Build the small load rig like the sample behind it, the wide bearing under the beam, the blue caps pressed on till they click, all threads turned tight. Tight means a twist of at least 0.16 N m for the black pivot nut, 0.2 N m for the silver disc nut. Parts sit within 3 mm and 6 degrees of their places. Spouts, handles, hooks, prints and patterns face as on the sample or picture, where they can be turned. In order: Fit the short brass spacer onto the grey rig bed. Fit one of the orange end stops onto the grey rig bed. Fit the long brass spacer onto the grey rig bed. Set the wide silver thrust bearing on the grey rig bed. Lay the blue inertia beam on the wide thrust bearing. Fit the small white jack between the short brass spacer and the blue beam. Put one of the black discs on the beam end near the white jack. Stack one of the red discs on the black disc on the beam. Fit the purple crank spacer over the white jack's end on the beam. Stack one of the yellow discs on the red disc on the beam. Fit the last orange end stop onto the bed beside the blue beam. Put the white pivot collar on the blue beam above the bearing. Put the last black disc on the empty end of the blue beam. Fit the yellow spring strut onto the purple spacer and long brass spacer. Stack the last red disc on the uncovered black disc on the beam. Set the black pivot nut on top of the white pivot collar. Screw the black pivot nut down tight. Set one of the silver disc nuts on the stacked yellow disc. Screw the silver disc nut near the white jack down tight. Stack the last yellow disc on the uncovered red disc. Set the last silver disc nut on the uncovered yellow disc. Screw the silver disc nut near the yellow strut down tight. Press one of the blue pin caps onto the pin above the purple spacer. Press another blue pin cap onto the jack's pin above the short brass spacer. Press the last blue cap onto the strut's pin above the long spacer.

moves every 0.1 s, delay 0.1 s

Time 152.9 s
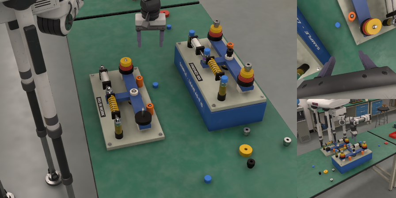C543 R499729578499600500400499499073e447683648

R516506557500504499500e466491509
R514507557500504499500
R512508558501505500500
R512510558501505500500
R511510558501504500500
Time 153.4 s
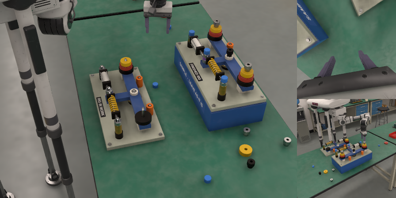C543 R506733608499600500400499507073e431684654

R511509557500504499500
R511509557500505500500
R511510558500505500500
R510510558501504500500
R509510558501504499500
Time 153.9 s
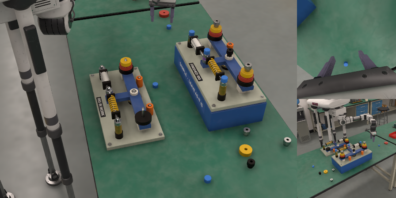C543 R511738637499600500401499515073e425688655

R507511558501504499500
R506513558501505500500
R504514557500505500500
R504515556500504500500
R504515553501504499500
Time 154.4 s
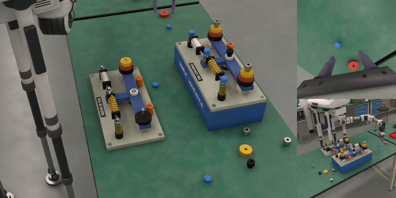C543 R514744666499600500403499522073e425691655

R504515544501504499500
R503515534501503500500
R503513520
R502510509
R500505503
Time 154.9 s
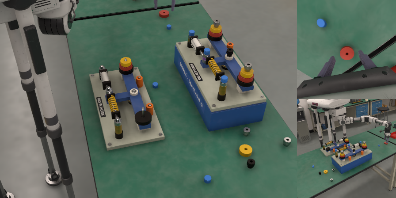C543 R515752684499600500404499527073e431694654

R500502501
hold
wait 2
R500503499
R500507500500500500490
R500513500
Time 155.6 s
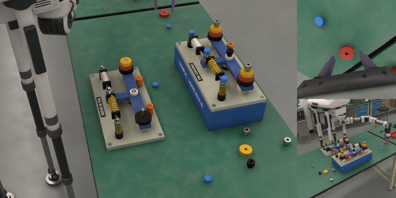C543 R515753685499600501404499527073e431694654

R500515500500500500478
R500513500
R500509500
hold
hold
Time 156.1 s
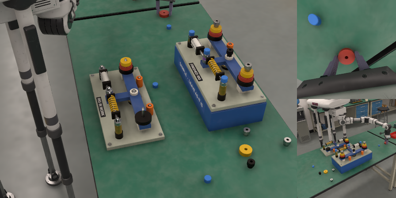C543 R515759685499600501404499527051e431697654

hold
R500500500500500500460
R500500500500500500460
R500500500500500500460
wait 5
R500497500
R500493498500501500500
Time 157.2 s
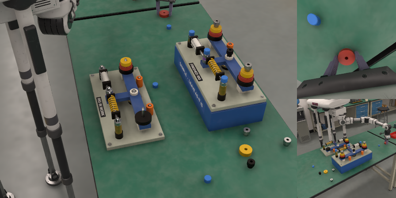C543 R515759685499600501404499527049e431698654

R499487492500502500500
R498483483500503500500
R497482470500505500500
R495484459500507500500e484496503
R494487450500508500500
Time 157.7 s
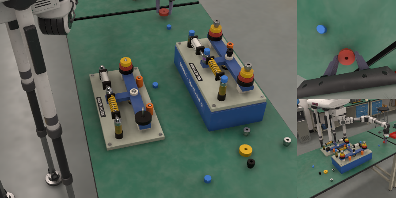C543 R514754678499600501405499531049e428695655

R492490445499508500500
R493490442499509500500
R492491442499509500500
R493491442500509500500e498499501
R493492442499509500500
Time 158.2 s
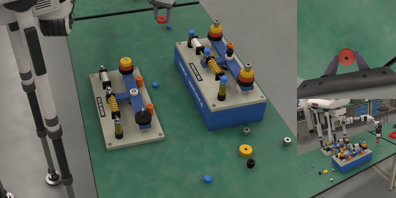C543 R511748651500600501411499545049e422693655

R493492442499509500500
R493492443499509501500
R493491443500509501500
R493491442500509500500
R493491442500509500500
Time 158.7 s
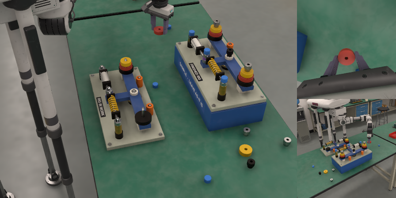C543 R507744622499600501419499558049e425692655

R493491442499509500500
R493491443499508500500e529498493
R493492443499508500500
R493492443500509500500
R493491442500509500500
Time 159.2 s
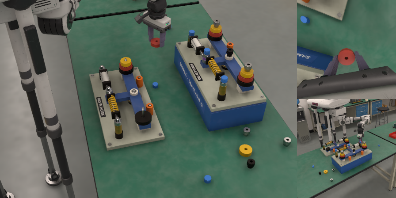C543 R504740593500600501428499570049e437689652

R493491442500509500500
R493491443499509500500
R493492443499509500500
R493491443499509500500
R493491443500509500500
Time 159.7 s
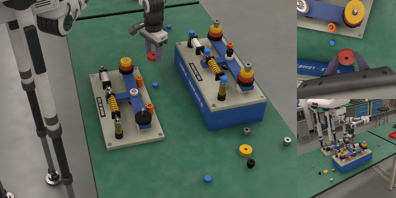C543 R500736564500600501440500580049e459685643

R492491443500509500500
R493491443500509500500
R493491443499509500500e541494454
R493491443499508500500
R493492443500508500500
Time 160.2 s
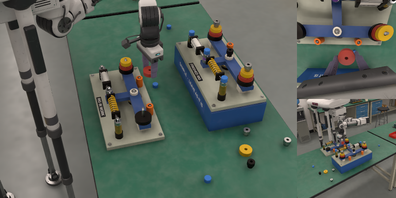C543 R497732535500600501454499589049e481679623

R493491443500509500500
R493491443500509500500
R493493445499509500500
R493495448499508500500
R494499457499507500500
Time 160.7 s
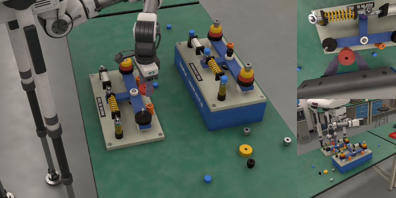C543 R493728506500600501468499595049e496675595

R496502468500505500500
R498505481500503500500
R499505491
R500503497
hold
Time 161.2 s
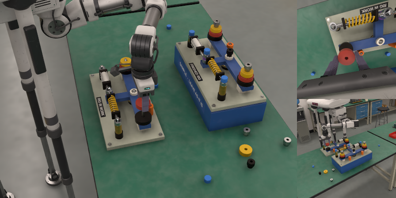C543 R492729491500600501475499597049e500675580

hold
hold
R500501501
R500502501
R500505500
R500507500
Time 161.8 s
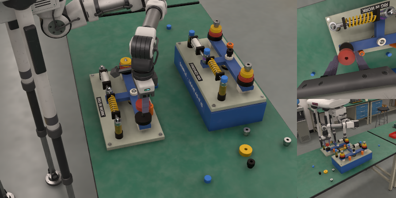C543 R492731491500600501475499597049e500676580

R499512500
R500516501
R500520500
R500519500
R500514500
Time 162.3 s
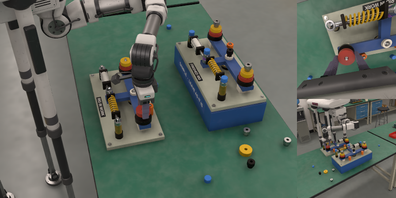C543 R492738491500600501475499597049e500679580

R500508500
hold
hold
hold
R500500500500501500513
hold
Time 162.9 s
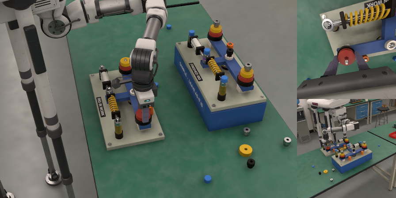C543 R492742491500600501475499597049e501681580

hold
hold
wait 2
R501496500500499500500
R502492501500498500500
R506487505500495500500
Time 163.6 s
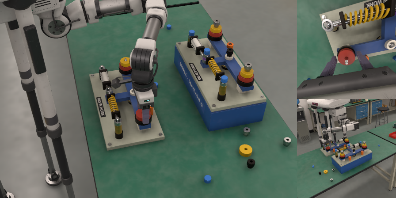C543 R492741491500600501476499597062e501681580

R511485510500492500500
R519486517500487500500
R525490522500483500500
R529495526500480500500
R530499527500480500500e493502525
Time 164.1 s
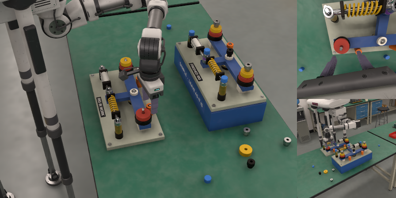C543 R499735498500600501459499591062e499678587

R531502527500480500500e493504523
R531503526500480499500
R529504525500481499500
R525504522500484500500
R518504516500488500500
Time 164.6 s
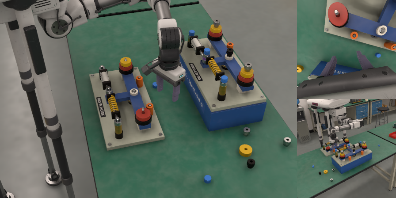C543 R514735511501600500430500571062e495678599

R511503510500492500500
R505502505
hold
R501500500
hold
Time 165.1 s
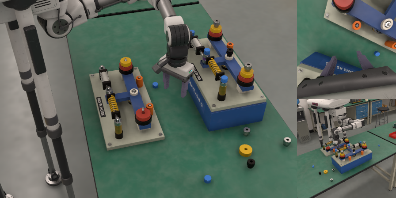C543 R519737516500600500422500562062e494679602

hold
B499499500
B498496500
B496492500
B495487500
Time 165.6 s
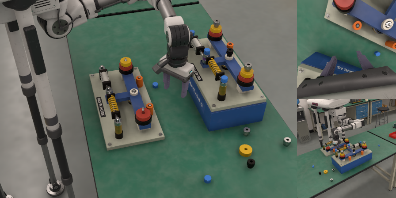C543 R520737515500600500422500562062e494679601

B493482500
B492477500
B490473500
B488469500
B487466500
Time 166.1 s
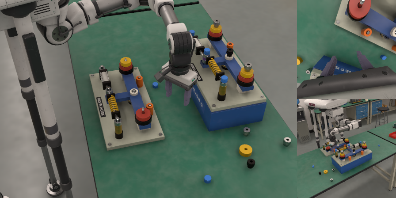C543 R521737504500600500422500562062e495679591

B486463500
B485461500
B483458500
B483456500
B482454500
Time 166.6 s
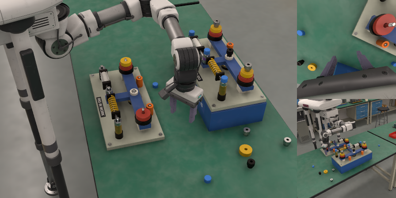C543 R524737483500600500422500562062e498679571

B482454500
B482453500
B482453500
B482453500
B482455500
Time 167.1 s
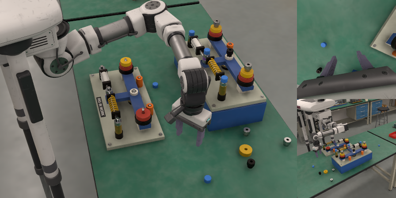C543 R528737458500600500422500562062e501679546

B483456500
B484458500
B485460500
B486463500
B487466500
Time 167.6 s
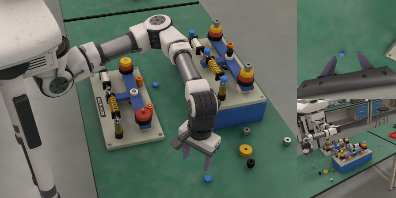C543 R531737435500600500422500562062e505679523

B488470500
B490473500
B491477500
B493482500
B495487500
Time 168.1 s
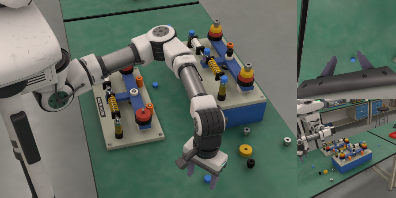C543 R533737420500600500422500562062e507679507

B497491500
hold
hold
hold
hold
